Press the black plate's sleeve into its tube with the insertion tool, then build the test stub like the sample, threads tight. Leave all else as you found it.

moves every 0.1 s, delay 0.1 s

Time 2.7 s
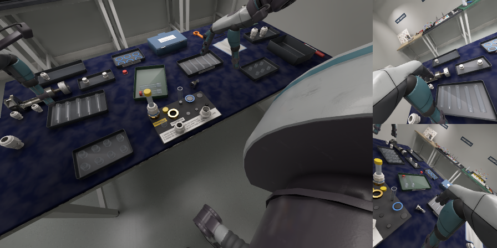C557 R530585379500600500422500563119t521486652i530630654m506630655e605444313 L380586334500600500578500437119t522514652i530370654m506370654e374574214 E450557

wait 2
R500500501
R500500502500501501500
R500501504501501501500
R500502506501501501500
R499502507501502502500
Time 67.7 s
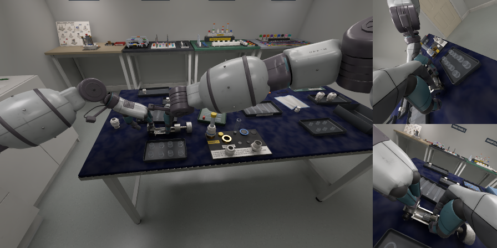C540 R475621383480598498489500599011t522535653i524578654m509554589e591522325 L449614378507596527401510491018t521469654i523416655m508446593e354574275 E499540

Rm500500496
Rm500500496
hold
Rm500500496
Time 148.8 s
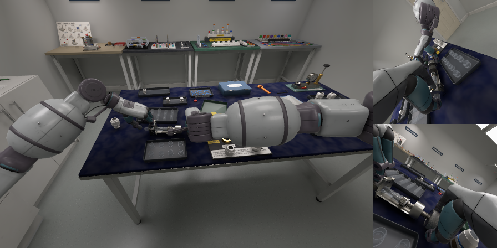C540 R504621384499594533498467594036t523513653i523584655m508554592e616553316 L449615380511595528401513495017t521468653i522415655m509445593e366599276 E499540

R500501510472501500500t501536494i505469489e492496505
R500500510467500500500i505471489m500500496e488489508
R500500511465499500500t501537493i505470490m500500496
R500500511464500500500i505470489m500500496
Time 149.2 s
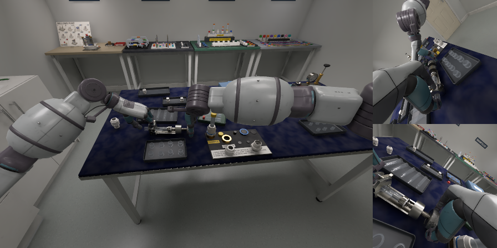C540 R504622385501600493499507600033t523515653i523582654m508554588e612550318 L449614380511595528401513495017t521468653i523416655m509445593e366599276 E499540

R499499511464500500500m500500496
R500499511464500500500 L499521501
R500497511464500500500m500500496e453505518
R500496508473500500500e461503514
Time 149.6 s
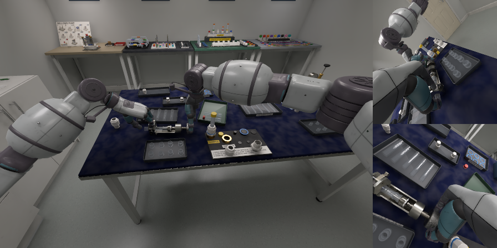C540 R504622385501582443499557582033t523515653i523583654m508554583e599550325 L449614380511595528401513495017t521468653i523416655m509445593e366599276 E499540

R500497505487500500500m500501497e481501506
hold
hold
R501499503t499532494i505469490m500501499 Li502501501
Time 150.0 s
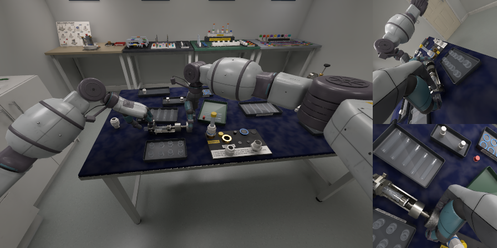C540 R503620386501571430499570571032t523517653i523584654m508555580e589551328 L449614380511595528401513495016t521468653i523417655m509445593e365599275 E499540

R501499503497500500500t499516498i502485496
R501500503498500500500t500499500i500499500m500499500
R502502501512500500500i500500499m500499501
R502503498527500500500i500499500 Li501500500
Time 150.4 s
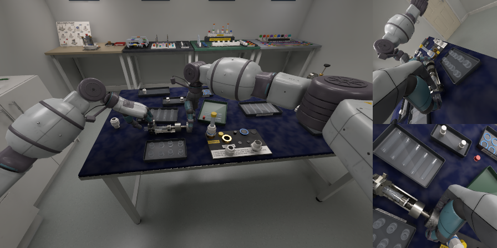C540 R504621386501572431499569572034t523516653i522587655m508555579e588551328 L449614380511595528401513495017t521468653i523416655m509445593e366599275 E499540

R501501495536499500500t500498500i500498500e547487482
R500503493538499500500t500498500i500501500e542490482 Li502502500
R499503493537500501500t500498500i499503500e535496483
R499504493536500501500i500503500e527497486
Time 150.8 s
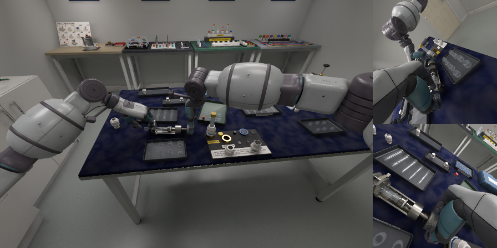C540 R504621385501597477499523597038t523512653i522586655m508555580e606547322 L449615380511595528401513495018t521468653i522415655m509445593e366599276 E499540

R499503494535500501500e519503489
R498504494534499500500e512515492
R498505496527499500500t501501500e508520494 Li502504501
R498505498514500501500e503513497
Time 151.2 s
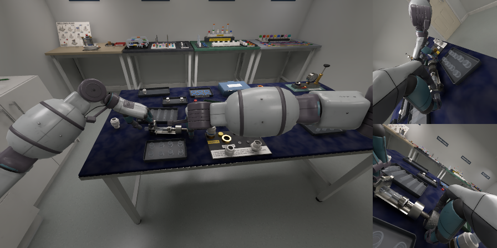C540 R504621384500596527498473596041t523511653i522589655m508555580e615549317 L449615380511595528401513495018t521468653i522415655m509445593e365599276 E499540

Rt500503500i499502500m500500503
Rt500503500
Rt500504500 Li502504500
R500504503501500499500t499505500i501496500m500500511 Li502504499
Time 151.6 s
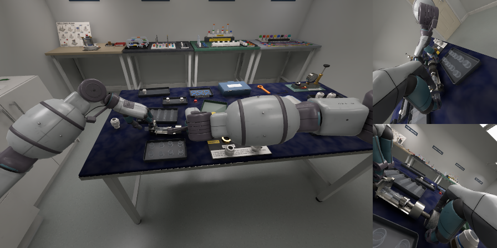C540 R504621384499594534499466594040t523512653i522590655m508555582e616552317 L449615380511595528401513495017t521468653i522415655m509445593e365599276 E499540

R500504503503500499500t499502500i501494500
R500504502505500500500
R500505502505500500500i500495500
Rt499502500i500499500
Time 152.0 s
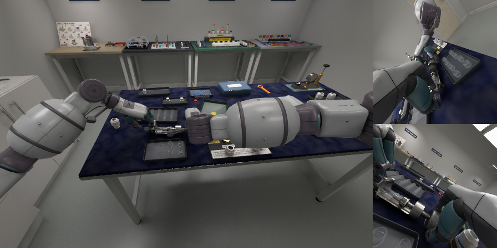C540 R504621384499593538498462593036t522513653i523585655m508554593e616553316 L449615380511595528401513495018t521468653i522415655m509445593e366599276 E499540

R501506504500500499500t500514499i501489497m500500499
R501506505496500499500t501526497i504478493m500499496 Li502505500
R501505506491500500500t502536494i506468489
R500503508484501500500i505470489m500500496
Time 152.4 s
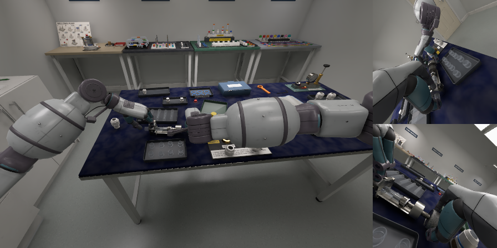C540 R504621384499594535498465594033t523515653i523583654m509554590e616553316 L449615380511595528401513495018t521468653i522415655m509445593e366599276 E499540

R500502509474500499500t501536493i504469489m500500496e494496504
R500502510467500499500m500500496 Li502505500
R500502510465500500500m500500496
R500502510464500500500 Li502506500
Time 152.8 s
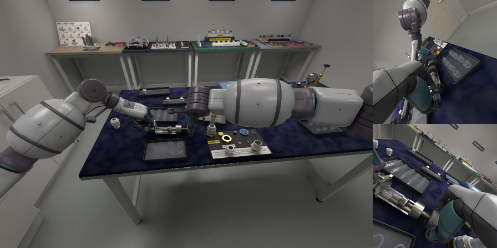C540 R504622385501600496499504600033t522515654i524583654m509554585e613550318 L449615380511595528401513495018t521468653i522415655m509445593e366599276 E499540

R500501510464500500500m500500496
R500500510464500500500e462500518
R500498511464500500500m500500497e454503519
R500496509469500500500m500501498e456505516
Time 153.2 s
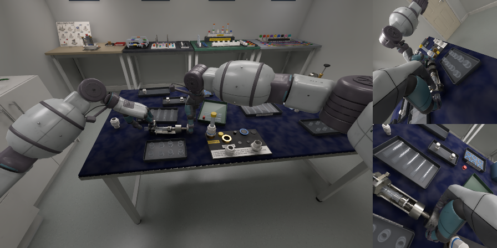C540 R504622385501588452499548588032t523516653i524583654m509554581e600550324 L449614380511595528401513495017t521468653i523416655m509445593e365599275 E499540

R500496506483500500500
R501499503494500500500
R501499503
hold
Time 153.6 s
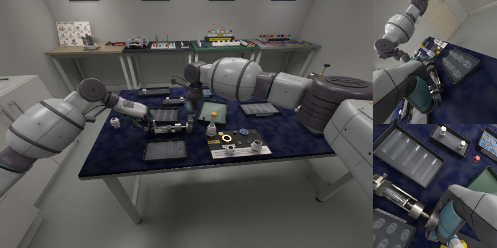C540 R503620386501571430499570571033t523517653i523584655m509555579e589551328 L449614380511595528401513495017t521468653i523417655m509445593e366599275 E499540

Rt500521497i502480495
R501499503497499500500t500504500i500496500 Li502503500
R502500503501499500500t500499500i501500500
R502502500516500499500i500499499
R501503497531501499500t500497500i500498499 Li502503500
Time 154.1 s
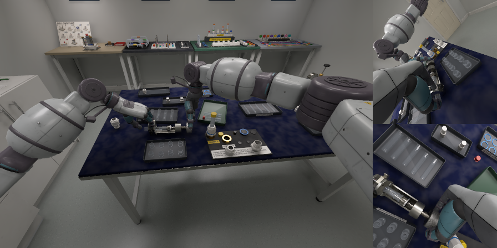C540 R504620386501571430498570571034t523517654i523588656m509555579e589551328 L449614380511595528401513495017t521468653i523416655m509445593e366599275 E499540

R500503493537500500500e548489481
R500503493538499501500t500497500i500504500e543491481 Li502504500
R499503494537500501500i500503500e532497484
R499504494536500500500t501500500e524500487
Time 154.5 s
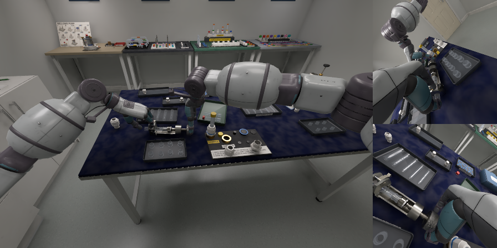C540 R504621386501596474498526596039t523511653i523586655m509555579e607547322 L449615380511595528401513495017t521468653i523415655m509445593e365599276 E499540

R499504494535500500500t501502500e517507490
R499505494534499501500e511517492
R498505496524499501500t500503500
hold
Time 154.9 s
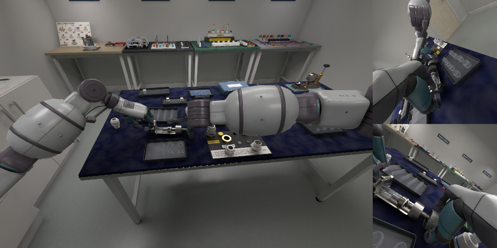C540 R504621384500597525498475597041t524510653i523588655m509555579e615550317 L449615380511595528401513495018t521468653i522415655m509445593e366599276 E499540

Li502505500
hold
Rt498503500i499500500m500499507
R500505503502500500500t498502500i499497500m500499514
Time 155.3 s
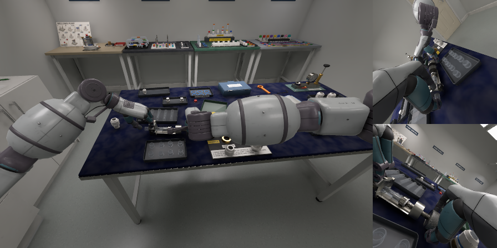C540 R504621384499594533498467594040t523511653i523588655m509555580e616552316 L449615380511595528401513495018t521468653i522415655m509445593e366599276 E499540

R500505502504500500500i500496500m500500512
R500505502505500499500i501496500
R500506503505500499500i501496500 Li502506500
Ri500496500
